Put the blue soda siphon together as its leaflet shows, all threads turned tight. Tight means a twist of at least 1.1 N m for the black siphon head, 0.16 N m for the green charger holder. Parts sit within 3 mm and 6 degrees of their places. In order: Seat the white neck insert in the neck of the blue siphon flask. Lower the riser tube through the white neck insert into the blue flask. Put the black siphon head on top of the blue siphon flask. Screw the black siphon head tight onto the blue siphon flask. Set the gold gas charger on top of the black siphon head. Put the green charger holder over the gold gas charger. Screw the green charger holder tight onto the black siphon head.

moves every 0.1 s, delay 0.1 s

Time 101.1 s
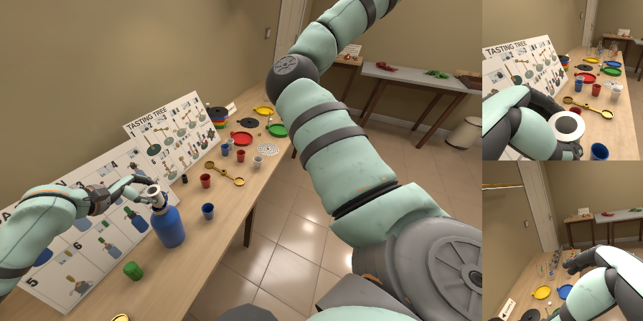C542 R561508406438556556566499575081t513490603i518589604m503590605e523529334 L446602328572567517522500403026t511481604i517443604m503441606e393598233 E468539

L501508497502500503500
L500508498
L500506499
L500503499
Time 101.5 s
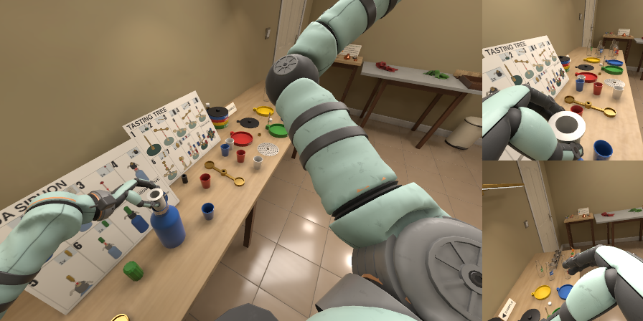C542 R561508406438556556566499575081t513490603i518589604m503590605e523529334 L446606328569570519522504403026t511481604i517443605m503441605e395601232 E468539

hold
hold
hold
L500502499t501490498i500505499m500505498
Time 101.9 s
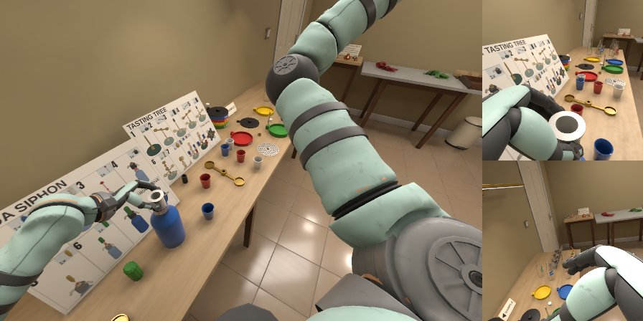C542 R561508406438556556566499575081t513490603i518589604m503590605e523529334 L446607328569570519522504403026t511481604i517443605m503441605e395601231 E468539

L500505499t501500500i500501500m500501500
L500505498t500501500i500499500m500499500
L500504498t500501500i500498500m500498500
L500502499t500501500i500497500m500498500
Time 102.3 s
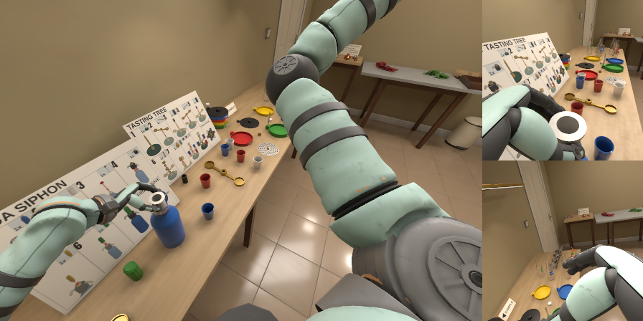C542 R561508406438556556566499575081t513490603i518589604m503590605e523529334 L446609328569570519522504403029t512483604i517442605m503441606e395602231 E468539

L500501499t500502500i500497500m500497500
Lt500508500i500492500m500492500
Lt501509500i500490500m500491500
L500496499t501507500
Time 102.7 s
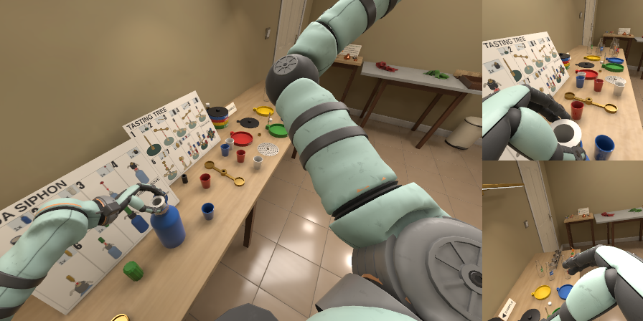C542 R561508406438556556566499575081t513490603i518589604m503590605e523529334 L446611328569570519522504403039t512487604i518436605m503434606e396603230 E468539

L500492499
L500489498
L499488498
L496490498500500502500
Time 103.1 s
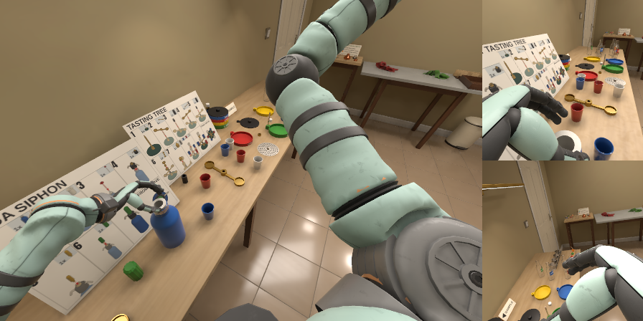C542 R561508406438556556566499575081t513490603i518589604m503590605e523529334 L446608328569570519522504403050t512492604i518430605m503430606e395602231 E468539

L492491497499500506500
L487488496498499512500
L484485495498499517500
L489485496499499515500
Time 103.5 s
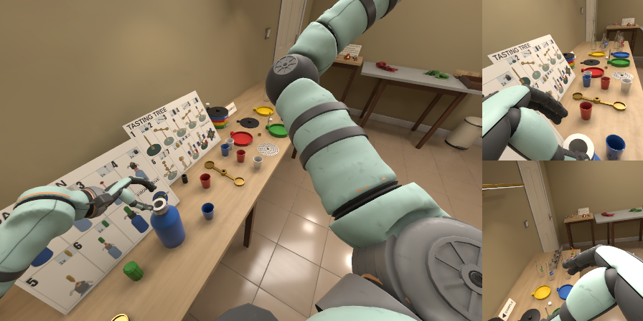C542 R561508406438556556566499575081t513490603i518589604m503590605e523529334 L443604327562577518523505403050t513492604i518430605m503430606e392597232 E468539

L496488498499499511500
L499493499499500506500
hold
hold
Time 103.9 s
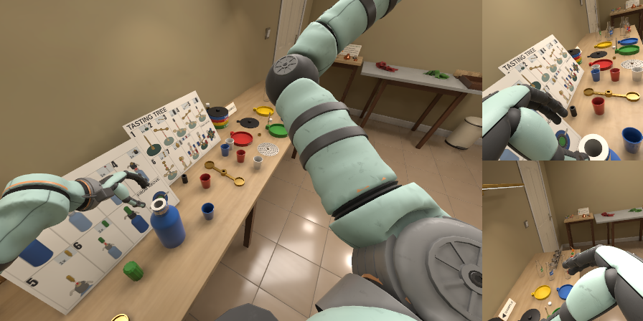C542 R561508406438556556566499575081t513490603i518589604m503590605e523529334 L439600327547586517522507403050t513492604i518430605m503430606e388590235 E468539

L500499498
Lt501492500i500506500m500493499
Lt502486500i501506501m500489500
Li501506501m500489500
Lt501491500i500506500m500489499
Li500508500m500491500
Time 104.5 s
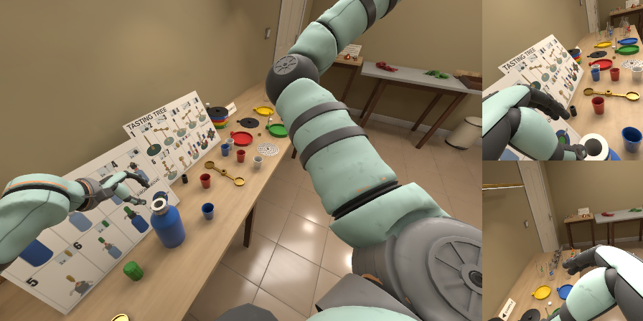C542 R561508406438556556566499575081t513490603i518589604m503590605e524529334 L439600327548586517522507403043t514484605i518435606m503422605e389590235 E468539

Li499508499
Lm500496500
hold
hold
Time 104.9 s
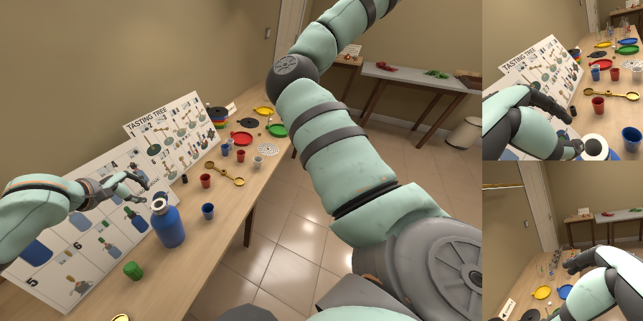C542 R561508406438556556566499575081t513490603i518589604m503590605e524529334 L439600327548586517522507403037t514478605i518444605m503411605e389590235 E468539

hold
L502500499
L505503500
L508507500
L510511500
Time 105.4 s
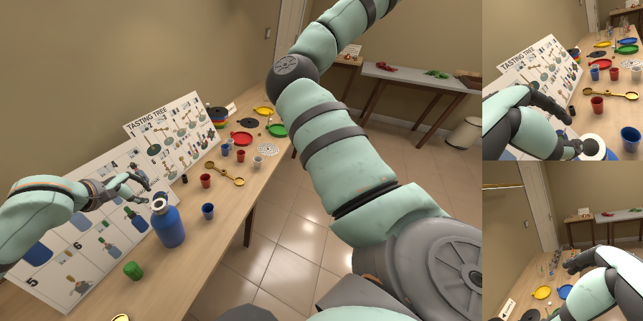C542 R561508406438556556566499575081t513490603i518589604m503590605e524529334 L441602327548586517522507403037t514478605i517445605m503410605e389590236 E468539

L508514500
L506515500
L504516499
L503515497500500500500
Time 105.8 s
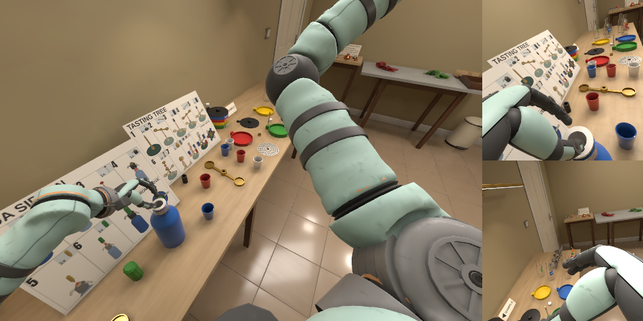C542 R561508406438556556566499575081t513490603i518589604m503590605e523529334 L444609328548586517522507403037t514478605i517445605m503410605e392595236 E468539

L502515497
L501518498
L501518499i500500501
L501517500
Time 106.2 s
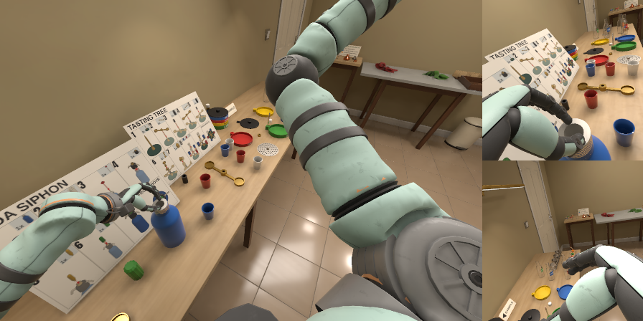C542 R561508406438555556566499575081t513490603i518589604m503590605e523530335 L444612328548586518522508403034t519474603i518443605m503410605e393597236 E468539

L501515501
Lt495503501i499502500
hold
hold
